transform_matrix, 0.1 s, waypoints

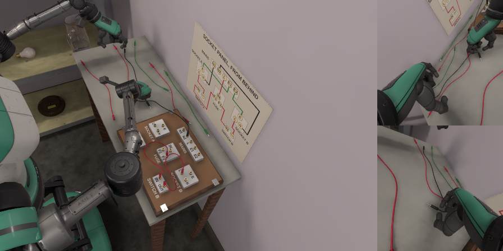R 551 244 15, -4 6 -100, 75 67 1, 5, tips 18 32 106, 18 61 107, 7 43 75, -10 40 66, -21 39 60. L 542 454 139, -1 0 -100, -91 42 1, 37, tips 15 -11 113, 15 -82 114, 6 -44 75, -10 -40 66, -21 -39 59. Base. Camera 313 -462 900, 35 46 -82, 87 -48 10
right matrix: -0.665 0.745 -0.038 0.551 0.743 0.666 0.062 0.244 0.072 0.013 -0.997 0.015; gripper: 0.005; thumb: 0.018 0.032 0.106; index: 0.018 0.061 0.107; middle: 0.007 0.043 0.075; ring: -0.010 0.040 0.066; little: -0.021 0.039 0.060
left matrix: -0.421 -0.907 -0.014 0.542 -0.907 0.421 0.003 0.454 0.003 0.014 -1.000 0.139; gripper: 0.037; thumb: 0.015 -0.011 0.113; index: 0.015 -0.082 0.114; middle: 0.006 -0.044 0.075; ring: -0.010 -0.040 0.066; little: -0.021 -0.039 0.059
base: 0.000 0.000 0.000

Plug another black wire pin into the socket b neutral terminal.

right matrix: -0.665 0.746 -0.038 0.554 0.743 0.666 0.062 0.251 0.072 0.013 -0.997 0.006; gripper: 0.006; thumb: 0.018 0.032 0.105; index: 0.018 0.061 0.108; middle: 0.006 0.043 0.075
left matrix: -0.429 -0.903 -0.006 0.542 -0.903 0.429 0.000 0.454 0.002 0.005 -1.000 0.139; gripper: 0.038; middle: 0.006 -0.043 0.075; ring: -0.010 -0.040 0.065
